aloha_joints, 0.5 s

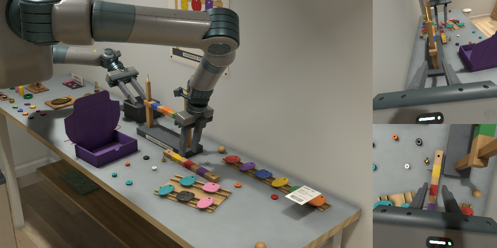R joints 86 32 -131 100 -93 35 -31, 540 -151 63, -3 26 -97, 99 12 0, 42. L joints 25 48 -39 86 -66 62 -83, 565 231 127, 10 -86 -50, -99 -12 0, 42. Torso joints 874. Base. Camera -296 -1435 826, 50 77 -40, 83 -55 -2
[0.429, 0.846, -0.676, 1.494, -1.160, 1.077, -1.455, 0.33, 1.507, 0.560, -2.292, 1.738, -1.619, 0.604, -0.539, 0.33, 0.874, 0.000, 0.000, 0.000]

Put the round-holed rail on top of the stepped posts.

[0.429, 0.846, -0.676, 1.494, -1.160, 1.077, -1.455, 0.33, 1.418, 0.568, -2.211, 1.699, -1.678, 0.646, -0.530, 0.33, 0.874, 0.000, 0.000, 0.000]
